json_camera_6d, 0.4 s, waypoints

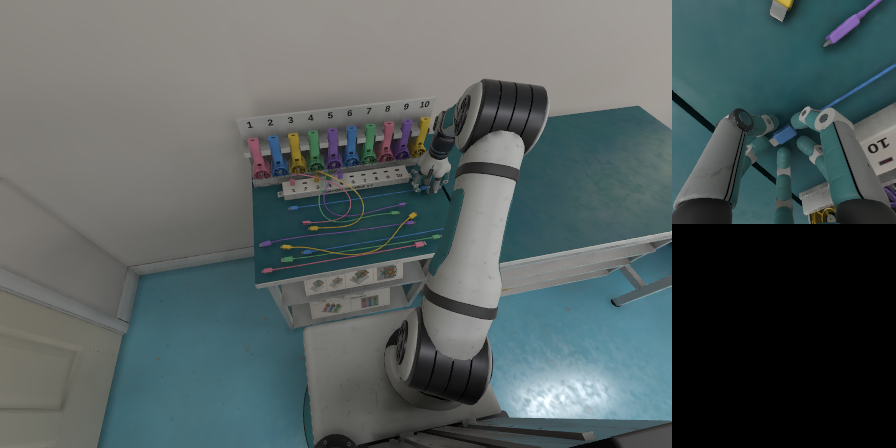R 316 -134 988, 0 56 83, -18 -81 55, 34, tips 0 -24 147, 26 -8 147, 15 20 147, -15 20 147, -26 -8 147. Base. Head -10 56. Camera 757, 0 -56 -83
{"arm": {"position": [0.316, -0.134, 0.988], "rotation": [-0.984, 0.146, -0.099, -0.177, -0.814, 0.553], "gripper": 0.034, "thumb": [0.000, -0.024, 0.147], "index": [0.026, -0.008, 0.147], "middle": [0.015, 0.020, 0.147], "ring": [-0.015, 0.020, 0.147], "little": [-0.026, -0.008, 0.147]}, "base": [0.000, 0.000, 0.000], "head": [-0.172, 0.973]}

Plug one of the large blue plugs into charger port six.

{"arm": {"position": [0.315, -0.131, 0.990], "rotation": [-0.981, 0.158, -0.108, -0.192, -0.808, 0.557], "gripper": 0.019, "thumb": [0.000, -0.017, 0.147], "index": [0.026, -0.009, 0.147], "middle": [0.011, 0.014, 0.147], "ring": [-0.010, 0.014, 0.147], "little": [-0.025, -0.008, 0.147]}, "base": [0.000, -0.001, 0.000], "head": [-0.172, 0.973]}
